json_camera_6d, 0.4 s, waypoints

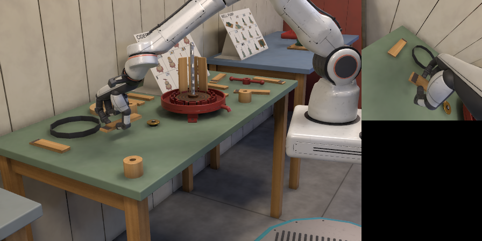R -221 24 1402, 3 92 39, -77 -23 60, 16, tips 24 40 154, 24 92 156, 9 63 90, -14 60 80, -31 60 73. Base. Camera 1302, -3 -94 -34
{"arm": {"position": [-0.221, 0.024, 1.402], "rotation": [-0.639, 0.319, -0.700, -0.769, -0.230, 0.597], "gripper": 0.016, "thumb": [0.024, 0.040, 0.154], "index": [0.024, 0.092, 0.156], "middle": [0.009, 0.063, 0.090], "ring": [-0.014, 0.060, 0.080], "little": [-0.031, 0.060, 0.073]}, "base": [0.000, 0.000, 0.000]}

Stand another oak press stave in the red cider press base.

{"arm": {"position": [-0.171, -0.073, 1.436], "rotation": [-0.628, 0.419, -0.656, -0.772, -0.227, 0.594], "gripper": 0.001, "thumb": [0.026, 0.054, 0.149], "index": [0.027, 0.077, 0.150], "middle": [0.009, 0.063, 0.090], "ring": [-0.015, 0.061, 0.080], "little": [-0.030, 0.060, 0.073]}, "base": [0.000, 0.000, 0.000]}
